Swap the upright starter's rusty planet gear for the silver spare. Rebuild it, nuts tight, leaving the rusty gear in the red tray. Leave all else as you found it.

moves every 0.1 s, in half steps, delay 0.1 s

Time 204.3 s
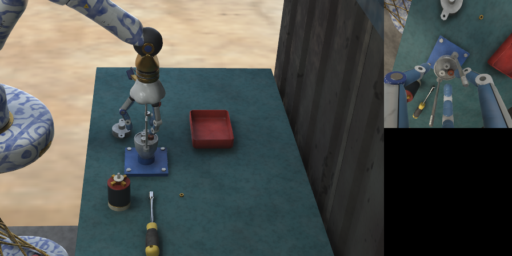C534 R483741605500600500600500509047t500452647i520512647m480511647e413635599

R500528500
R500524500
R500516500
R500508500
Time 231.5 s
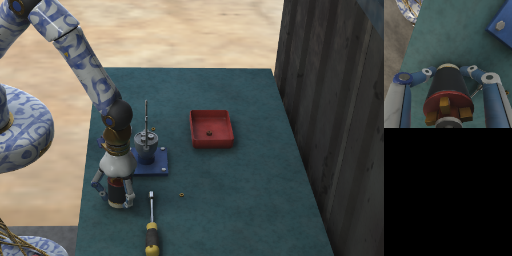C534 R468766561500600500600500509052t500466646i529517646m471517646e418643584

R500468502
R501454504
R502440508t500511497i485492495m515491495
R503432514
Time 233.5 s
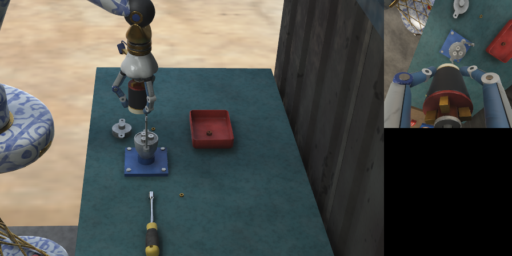C534 R479716596500600500600500509052t500466646i529517647m471517646e402629604

R511526539
R503542518
R501550506
R500550500
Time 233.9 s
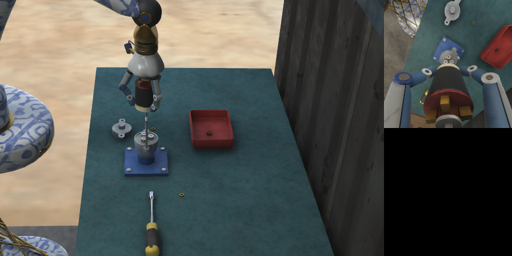C534 R482722605499600500600501509052t500466646i529517647m471517646e406630606

R500550498
R498550498
R498546500
R498538500
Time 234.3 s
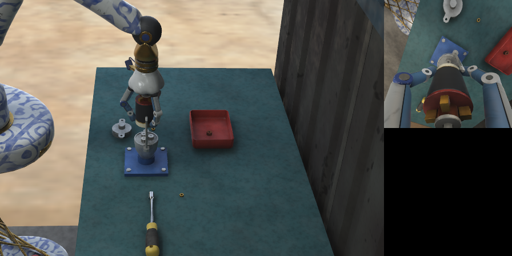C534 R482735605499600500600501509052t500466646i529517647m471517646e410633605

R500524500
R500514500
hold
hold
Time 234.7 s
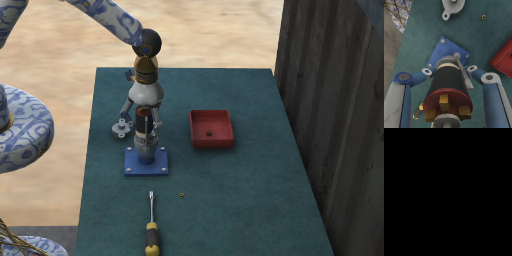C534 R482742605500600500600500509052t500466646i529517647m471517646e414635604

hold
Rm512493496
Ri488492495
hold
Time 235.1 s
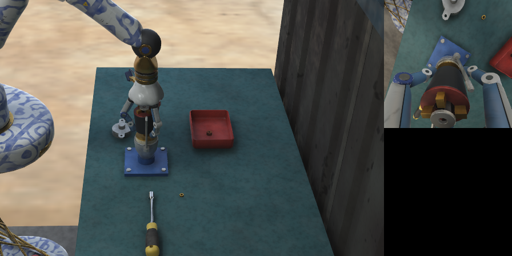C534 R482742605500600500600500509051t500467646i529517646m471517646e413635604

R498498500498500502500
R500498500497500505500
R500496500495500505500t500511497i487491496m513493496
R500496500495500505500i487491495
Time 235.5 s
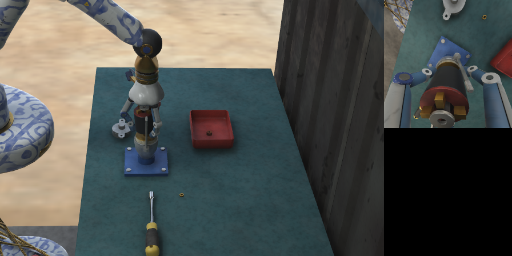C534 R482742605498600499600502509051t500466646i529517646m471517646e414635605

R500496502497500505500
R500498502497500505500
R500498500497500505500
Ri491495497m511491496
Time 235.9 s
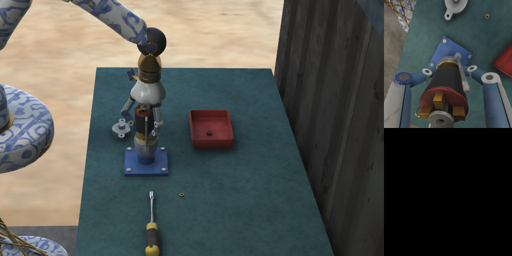C534 R482742605495600496599505509051t500467646i529517646m471517646e416636606

Rt500507498i497499500m508492497
Rt500505498i499501500m505493498
Rt500504498i500501500m504494498
Rt500503499i501501500m502494499
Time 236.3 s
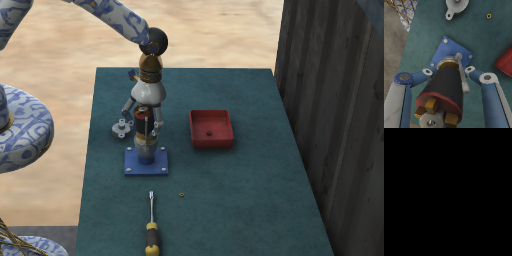C534 R482742605493600495599507509047t500467646i525514645m472517646e417636606

Rt500505499m504494498
R498496500498500500500t500507498i497498499m506493497
Ri495497498m508493497
R500498502496500503500
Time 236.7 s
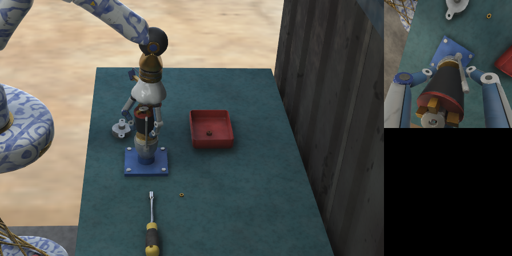C534 R482742605493600495599507509048t500467646i527516646m471516646e416636606

R500498500494500503500
R500498500494500503500i497498499m507493497
R500498500494500503500
hold
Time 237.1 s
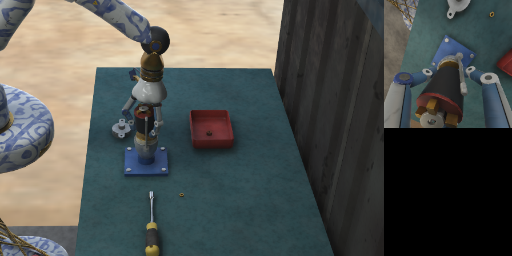C534 R482742605491599491599509509047t500468646i525515645m472516646e418637607

R500498500496500501500
hold
R500498502498500500500
hold
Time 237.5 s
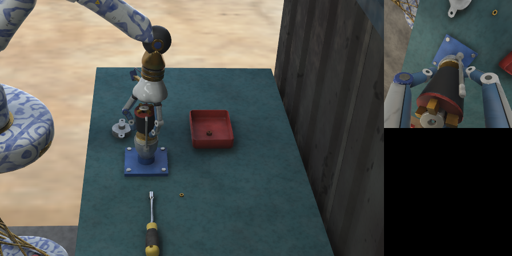C534 R482742605490599488599511508047t500468646i526515645m472515646e418637608

R498498500
hold
Ri498498500
R500498500
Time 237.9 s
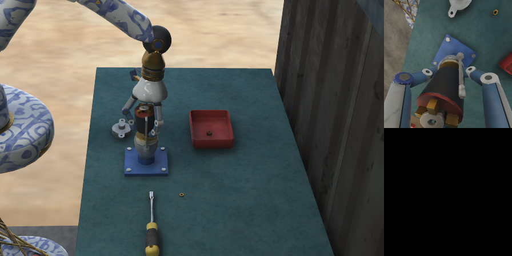C534 R482742605490599488599511508047t500468646i525515645m472515646e418637608

R500498500498500502500
hold
R500498500496500503500
R500498500494500503500i499498500m506495498
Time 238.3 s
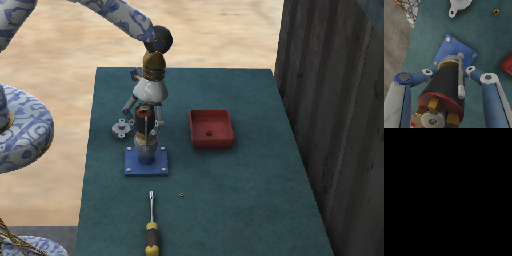C534 R482742605489599487599512508047t500468646i526515646m472515646e419638608

R500500500494500503500
R500498500495500505500t500505498
Rt500505499i498499499m505495498
R500498500496500503500t500504499
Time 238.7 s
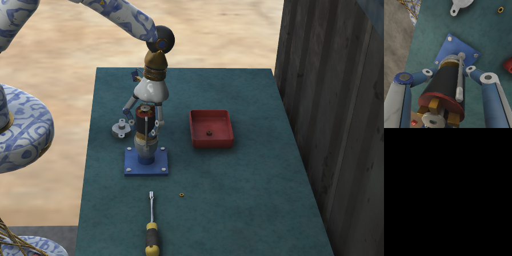C534 R482742605486598483599515508047t500468646i527515646m472515646e421639610

R498498500496500503500
R500498502496500503500m504497499
Rt500503499
R500498500
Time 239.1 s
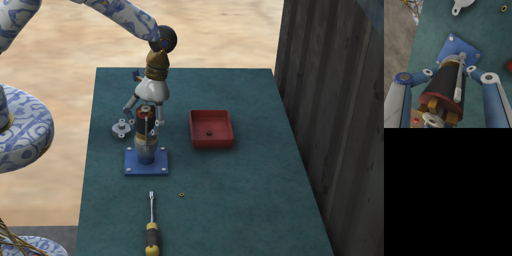C534 R482742605484597481598518507047t500469646i528516646m472514646e422640610

hold
Rm504498499
Rt500505499i494496498m507497498
Rt500509497i487492495m512494496
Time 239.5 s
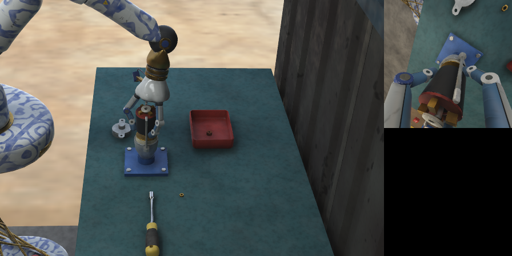C534 R482742605484597480598518507047t500469646i528516646m472514646e422640610

Rt500510497i486492495m513493495
Rt500513496i485491494m515492494
Ri486492495
R500494502
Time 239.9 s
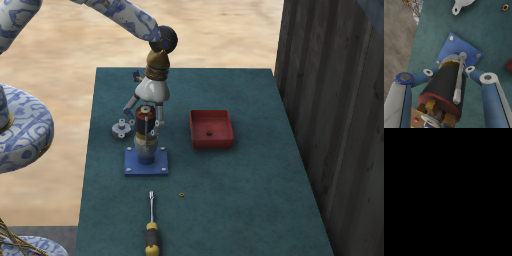C534 R482743604484597480598518507044t500470646i525514645m473514646e422640610

Rt500511497i488493496
R500492502m514492495
Rt500510497i489493496m513493496
Rt499509497i490494496m512494496
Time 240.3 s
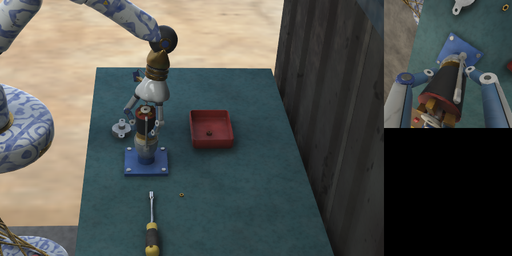C534 R482742604484597480598518507044t500470646i526515646m473514646e422640610

R500494500t499508497i491495497m511495496
Rt499507498i493496498m510495497
Rt499506498i494496498m509496497
Rt500495500i499500500m495503500
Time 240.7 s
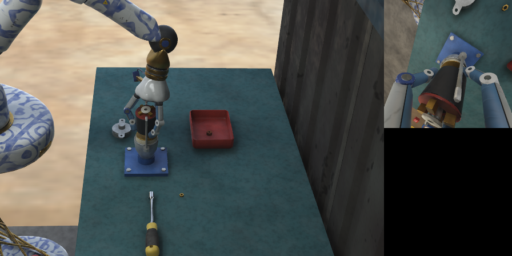C534 R482742604484597480598518507044t500470646i526515646m473515646e422640610

Rt500492500i499500500
hold
R498502500t500497500m497501500
Rt500502500i499499499m500499500
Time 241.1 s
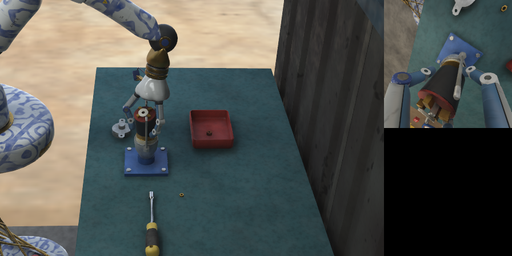C534 R482742605484597480598518507053t500463646i527516647m469518646e421640610

Rt500503500m501499500
Rt500503500m502499500
Rt500502500i499499500
hold
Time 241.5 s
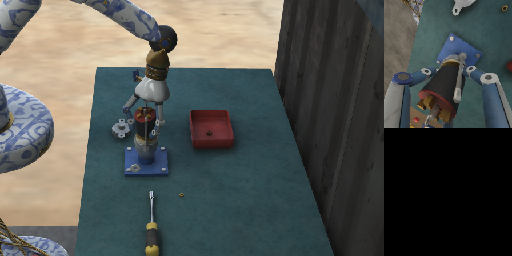C534 R482742605484597480598518507052t500465646i527516646m469517646e422640610

hold
Ri499499500
hold
Ri499500500
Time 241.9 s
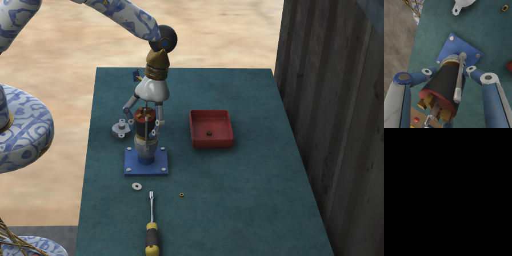C534 R482742605484597480598518507051t500467646i528516647m469517646e422640610

hold
Ri506503500
hold
Ri505502500
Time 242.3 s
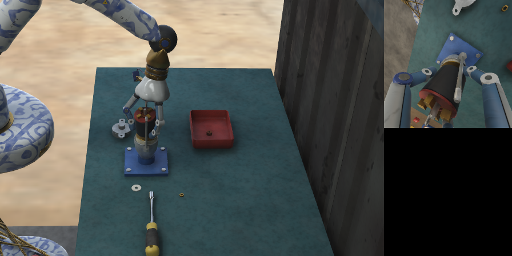C534 R482742604484597480598518507053t500467646i530518647m469517646e422640610

Ri505502499
Ri504502499
Ri501501499
Ri498499500
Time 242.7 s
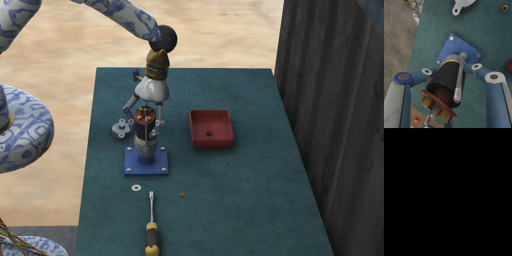C534 R482742605484597480598518507059t500466646i538521647m469517646e422640610

Ri497499500
hold
hold
hold
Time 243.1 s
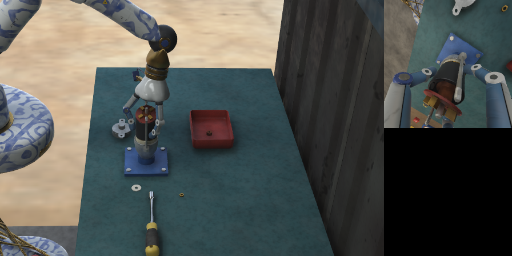C534 R482742604484597480598518507057t500467646i536521647m470517646e422640610

Rt500492500i501500500m494504500
R500500500500498500500t500491500
hold
hold
